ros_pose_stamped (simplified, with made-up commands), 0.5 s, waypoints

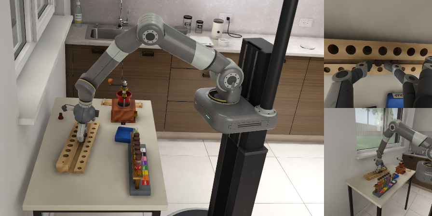R 632 -243 58, 6 -13 -99, -35 -93 10, 31, tips 0 -28 176, 30 122 160, 0 26 178, -30 125 157. Base. Camera 887 1380 1059, -33 -83 -45, -94 33 9
pose: {position: {x: 0.6320, y: -0.2425, z: 0.0581}, orientation: {x: 0.982, y: -0.175, z: 0.042, w: 0.059}}
gripper: {position: 0.0308}
thumb: {thumb_x: 0.0000, thumb_y: -0.0279, thumb_z: 0.1760}
index: {index_x: 0.0303, index_y: 0.1218, index_z: 0.1596}
middle: {middle_x: 0.0000, middle_y: 0.0262, middle_z: 0.1778}
ring: {ring_x: -0.0303, ring_y: 0.1247, ring_z: 0.1571}
base: {forward: 0.0000, left: 0.0000, turn_left: 0.000}

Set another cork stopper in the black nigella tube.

pose: {position: {x: 0.6335, y: -0.2407, z: 0.0469}, orientation: {x: 0.982, y: -0.174, z: 0.042, w: 0.060}}
gripper: {position: 0.0313}
thumb: {thumb_x: 0.0000, thumb_y: -0.0276, thumb_z: 0.1760}
index: {index_x: 0.0303, index_y: 0.1256, index_z: 0.1559}
middle: {middle_x: 0.0000, middle_y: 0.0263, middle_z: 0.1778}
ring: {ring_x: -0.0303, ring_y: 0.1238, ring_z: 0.1578}
base: {forward: 0.0002, left: 0.0000, turn_left: 0.000}
